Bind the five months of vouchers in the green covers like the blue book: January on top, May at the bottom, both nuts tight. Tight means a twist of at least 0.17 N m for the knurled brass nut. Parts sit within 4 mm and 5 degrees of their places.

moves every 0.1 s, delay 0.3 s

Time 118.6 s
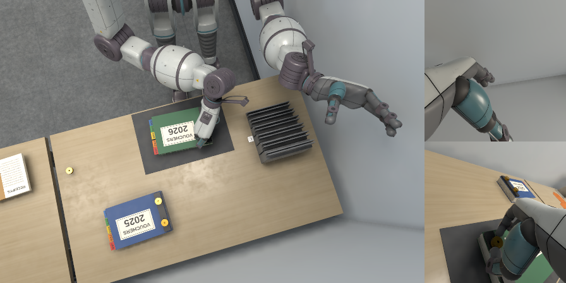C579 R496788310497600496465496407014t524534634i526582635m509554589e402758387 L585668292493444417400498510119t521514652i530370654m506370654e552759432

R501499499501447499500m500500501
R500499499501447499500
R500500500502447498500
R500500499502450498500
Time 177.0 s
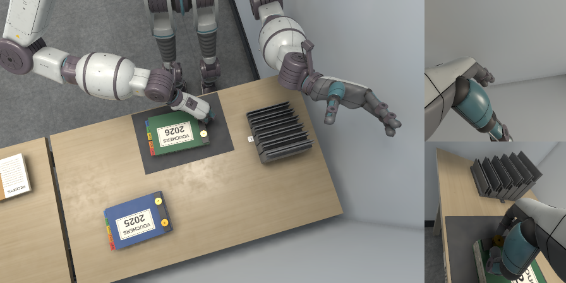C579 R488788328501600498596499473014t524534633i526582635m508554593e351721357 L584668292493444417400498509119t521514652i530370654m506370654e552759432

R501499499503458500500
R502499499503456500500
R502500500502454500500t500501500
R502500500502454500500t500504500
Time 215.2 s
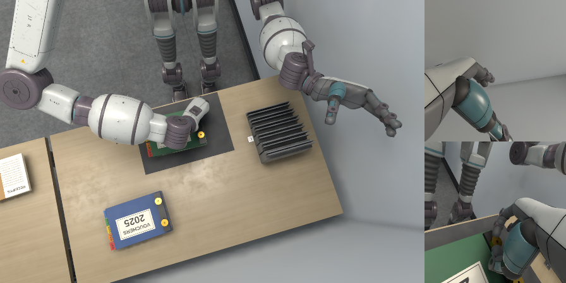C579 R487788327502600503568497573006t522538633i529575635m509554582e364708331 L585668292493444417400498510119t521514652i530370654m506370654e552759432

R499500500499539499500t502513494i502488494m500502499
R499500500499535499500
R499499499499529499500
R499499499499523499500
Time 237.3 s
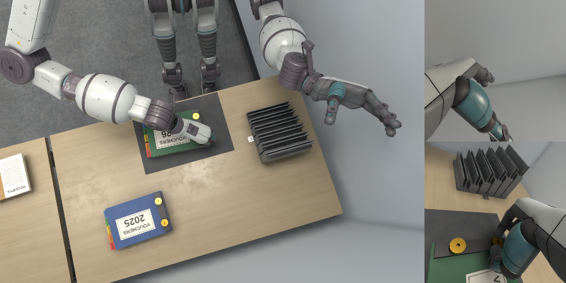C579 R489789306503600498591496460007t524538632i528576635m509554588e357724355 L584668292493444417400498510119t521514652i530370654m506370654e552759432

R499500500500520500500t504517492i504482490m500500496
R499500500500521500500t504516492i503483491m500500496
R499500501500521500500t504515493i501485492m500501497
R499500501500521501500t504514494
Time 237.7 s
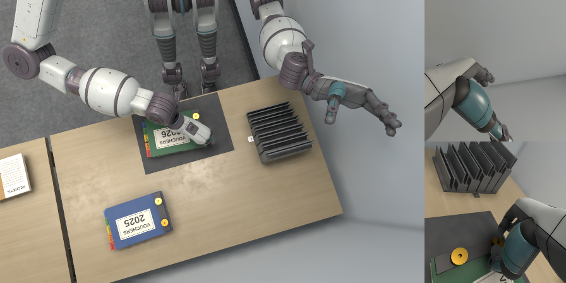C579 R489788306503600498582496443006t523538633i527576635m509554583e358728360 L585668292493444417400498510119t521514652i530370654m506370654e552759433

R499500501500521501500t504513494i501486493m500501499e517520520
R499500501500516501500t504512495i500487493
R499500501500511500500
R499500501500508500500t504511495
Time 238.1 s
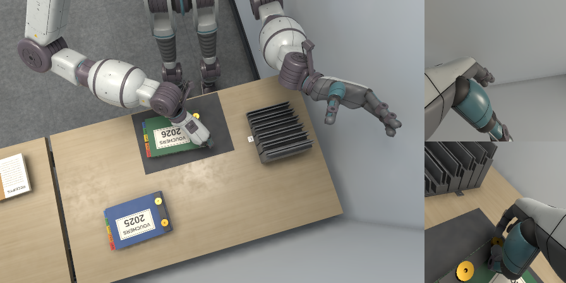C579 R489788306503600497562496422007t523539633i529576636m509555579e363737370 L585668292493444417400498510119t521514652i530370654m506370654e552759433

R499500501500507501500i502488494
R499500501500507501500i502488494
R499500501500507500500
R499500501500508500500
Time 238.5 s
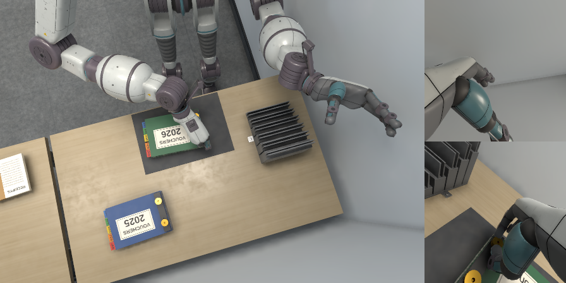C579 R489789306503600497546496411007t523538633i527576636m509556578e369743376 L585668292493444417400498510119t521514652i530370654m506370654e552759432

R499500501500508501500
R499500501500507501500
R499500501500507500500
R499500501500507500500
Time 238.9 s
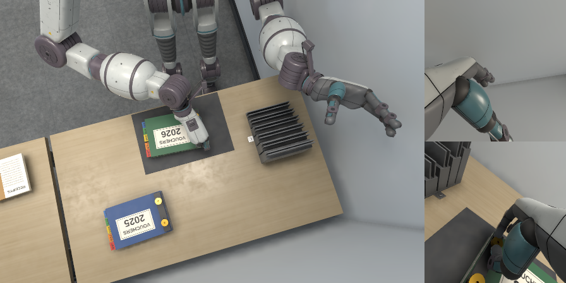C579 R489789307502600497538496408007t523538633i527576636m509556578e371745378 L585668292493444417400498510119t521514652i530370654m506370654e552759432

R499500501500507500500
R499500501500508501500
R499500501500508501500e509505503
R499500501500507500500
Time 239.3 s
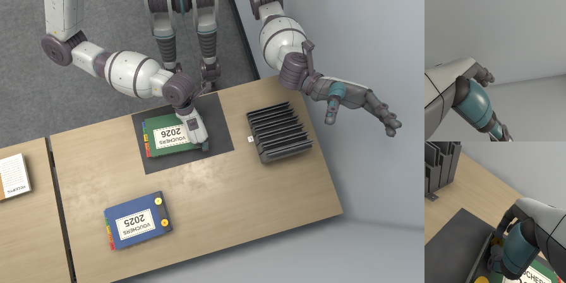C579 R489789307502600496528496404007t523538633i527576636m509556578e375748381 L585668292493444417400498510119t521514652i530370654m506370654e552759432

R499500501500507500500
R499500501501507500500
R499500501501508501500
R499500501500508501500
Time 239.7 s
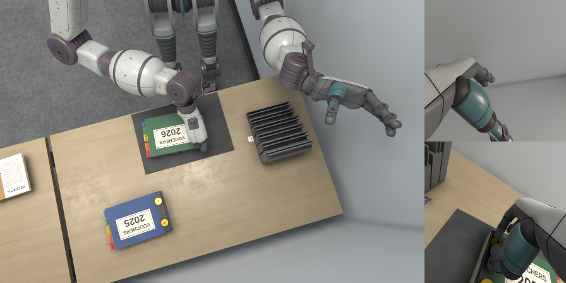C579 R489789307501600496518496402007t523539633i527576636m509556578e379750383 L585668292493444417400498510119t521514652i530370654m506370654e552759432

R500500500500498500500
hold
hold
hold
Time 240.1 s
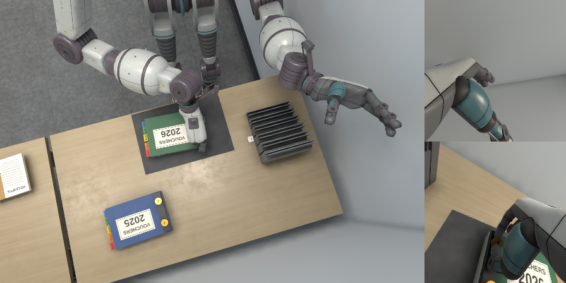C579 R489789307501600496509496400007t523538633i527576636m509556578e382752385 L585668292493444417400498510119t521514652i530370654m506370654e552759432

hold
R501499500500503500500
R501498500500506500500
R501498500500509500500
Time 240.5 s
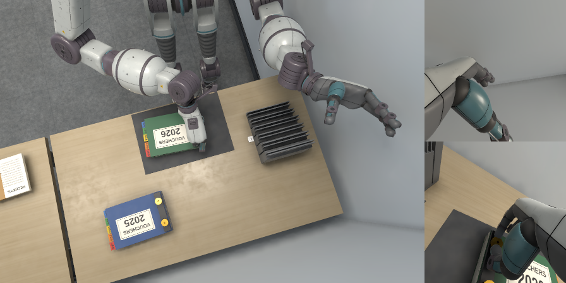C579 R489789307501600496513496401007t524538633i527576636m509556578e380751384 L584668292493444417400498510119t521514652i530370654m506370654e552759432

R501498500500511500500t505511495
R500498500500511500500
R500498500500511500500
R500498500500509501500e512504502
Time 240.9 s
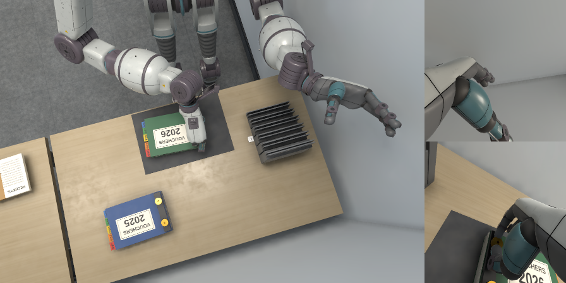C579 R489789307501600496507496400007t523538633i527576636m509556578e383752385 L584668292493444417400498510119t521514652i530370654m506370654e552759432

R501498501500506501500
R501499501500505500500
R500499501500505500500
R500500500500499500500
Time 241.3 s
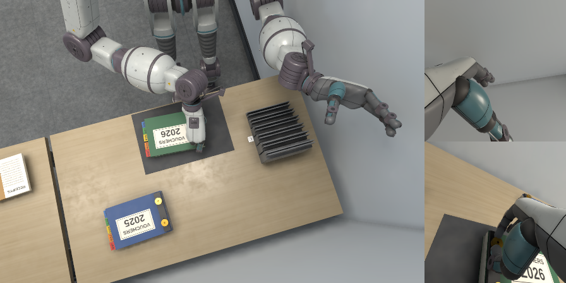C579 R489788307501600496493496400007t523538633i527576636m509556578e389755388 L585668292493444417400498510119t521514652i530370654m506370654e552759432

hold
hold
hold
hold
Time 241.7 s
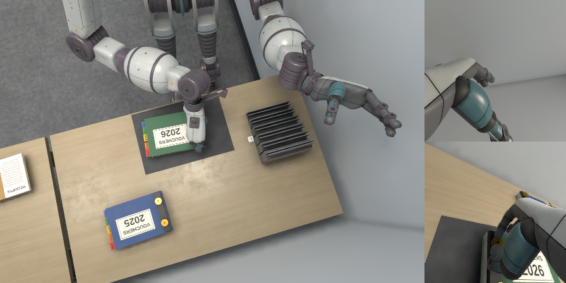C579 R489788307500600496491496401007t524538632i527576636m509556578e389755388 L585668292493444417400498510119t521514652i530370654m506370654e552759432

Rt503506498i501493496
Rt500501500i500499500 L500499500
Rt500499500i500501500
hold
Rt501499500i500501500
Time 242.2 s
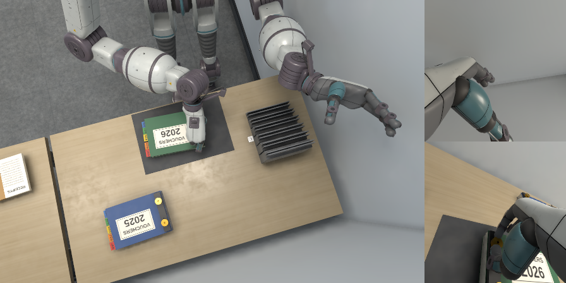C579 R489788307500600496491496400007t524538633i527576636m509556578e389755388 L584668292493444417400498510119t521514652i530370654m506370654e552759432

Rt501499500i500501500
Rt501495501i500504499
Rt501493501i499507499m500499506
Rt500495500i499505499m500498509
Rt500500499i499502500m500499511
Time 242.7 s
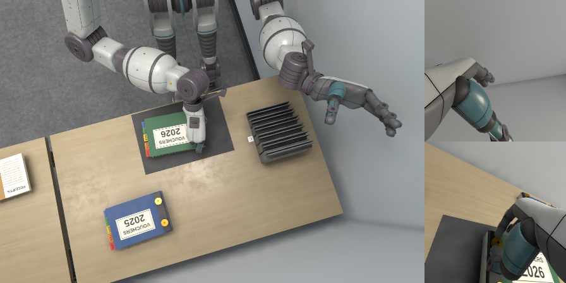C579 R489788307500600496491496401011t524536633i527578636m509556578e389755388 L584668292493444417400498510119t521514652i530370654m506370654e552759432

Rt500503500m500500508
Rm500501505
hold
Rm500500502
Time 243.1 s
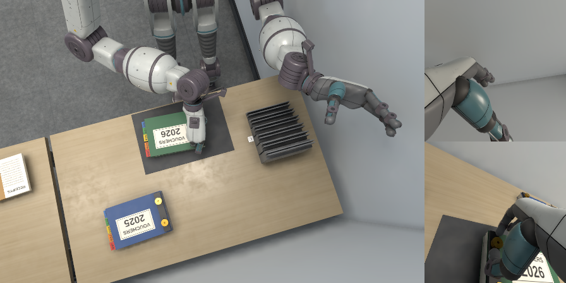C579 R489788307500600496491496401017t524531633i526584635m509554589e389755388 L584668292493444417400498510119t521514652i530370654m506370654e552759432

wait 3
R500497499
R500494497
R500495497499500500500
hold
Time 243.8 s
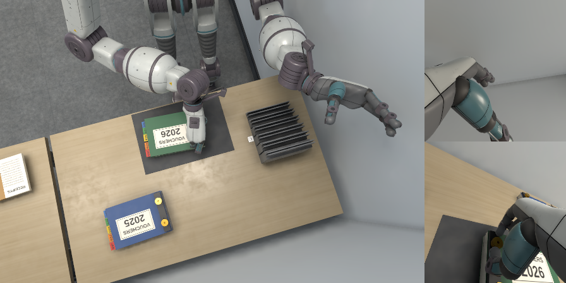C579 R489788307500600496491496401015t525534633i526584635m509554593e389755388 L584668292493444417400498510119t521514652i530370654m506370654e552759432

hold
hold
R500490500t500497500i500502500
R498480499500499500500t500498500
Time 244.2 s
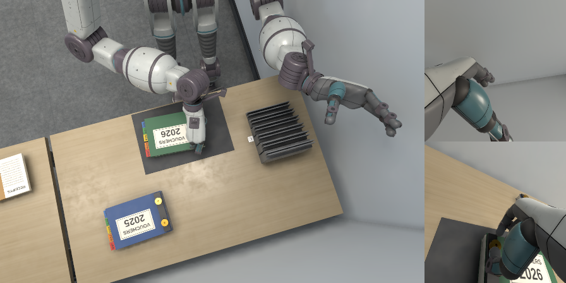C579 R489787306500600495491495401015t525533633i526584635m509554593e390755388 L584668292493444417400498510119t521514652i530370654m506370654e552759432

R491475495497496500500t500495500i499505500e486493491
R482477490494492499500t500492501i499507500e469488490
R473478485491488499500t498490505i498509504e453481492
R467478482490486498500t497489510i497510510e443475494
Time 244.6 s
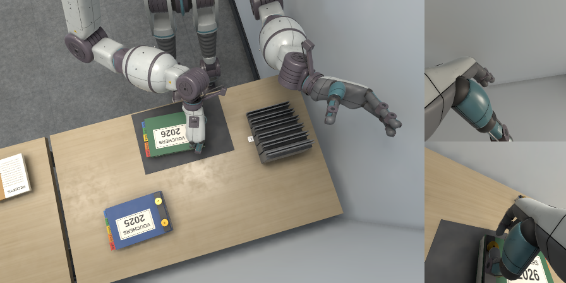C579 R488782306501600495492495400018t524532633i526585636m509554593e388754386 L585668292493444417400498510119t521514652i530370654m506370654e552759432

R464476479488484498500t496490514i497509514e437468495
R463477480488484498500t499492513i499505512e435463498
R464477480488484498500i499502507e437458499
R464476480488484497500i500502503e439454500
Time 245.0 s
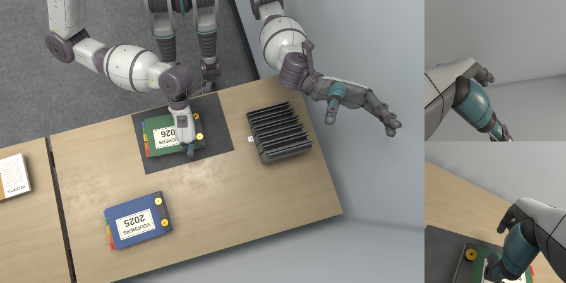C579 R477772299504598482509482402036t522520641i523597643m509554593e366744383 L584667292493444418400498510119t521514652i530370654m506370654e552759432

R463478480488484497500e441450502
R463479480488484497500
R463476478488484497500t500499500
R464478479489484497500
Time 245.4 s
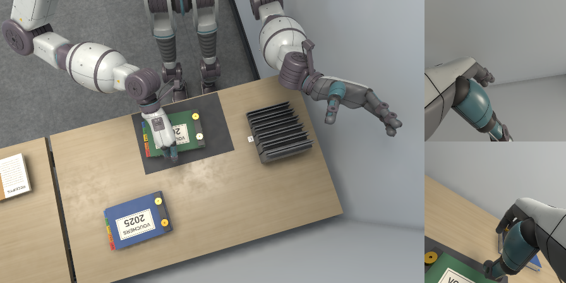C579 R464763291510594469527467410044t522513652i521602653m509554593e347731382 L584667292493444418400498510119t521514652i530370654m506370654e552759432

R466480481489485498500
R471482483490487498500
R478488487493491498500
R485492491496494499500
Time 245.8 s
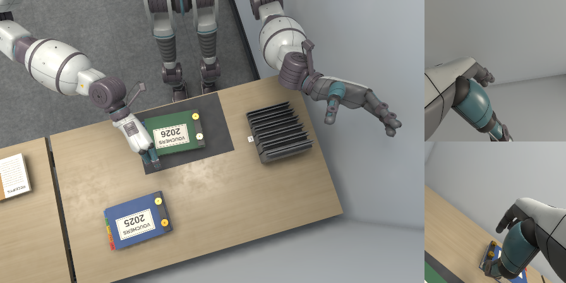C579 R448752281523587456547451427045t522513652i522603653m509554593e324705384 L584668292493444417400498510119t521514652i530370654m506370654e552759432

R493497496498497499500
R498498498
hold
hold
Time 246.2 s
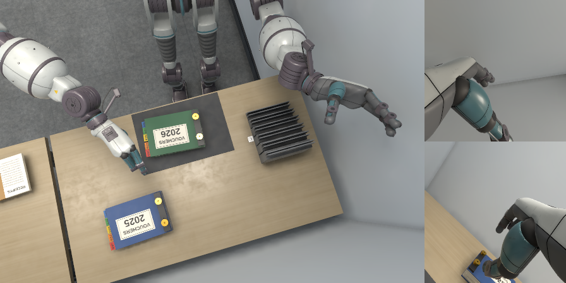C579 R440747276530582452555444438045t522513652i522603653m509554593e319697386 L584668292493444417400498510119t521514652i530370654m506370654e552759432

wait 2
R500501500
R500503501
R500503501
hold
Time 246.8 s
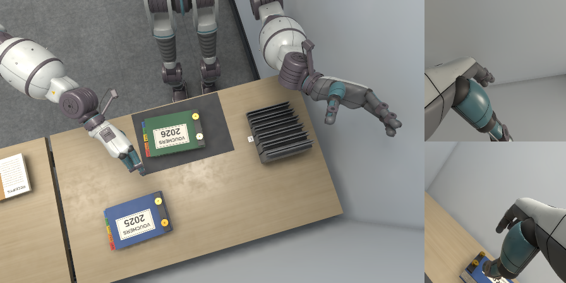C579 R440747276530582451554443438045t522513652i522603653m509554593e319698386 L584668292493444417400498510119t521514652i530370654m506370654e552759432

hold
hold
hold
hold
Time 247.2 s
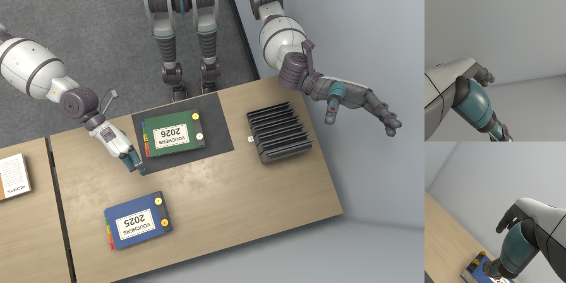C579 R440748276531582451554443438045t522513652i522603653m509554593e319698386 L584668292493444417400498510119t521514652i530370654m506370654e552759432

hold
hold
hold
hold
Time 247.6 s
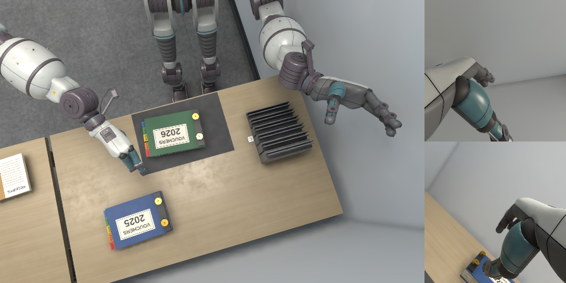C579 R440748276530582451554443438045t522513652i522603653m509554593e319698386 L584668292493444417400498510119t521514652i530370654m506370654e552759432

hold
hold
hold
hold
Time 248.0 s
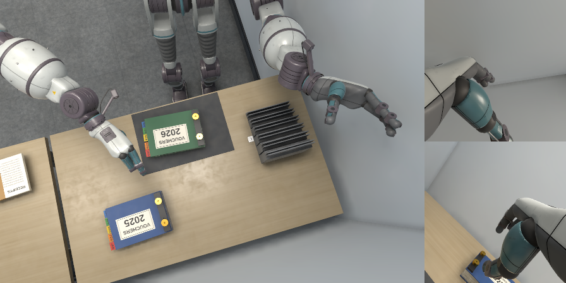C579 R440748276530582451554443438045t522513652i522603653m509554593e319698386 L584668292493444417400498510119t521514652i530370654m506370654e552759432

done
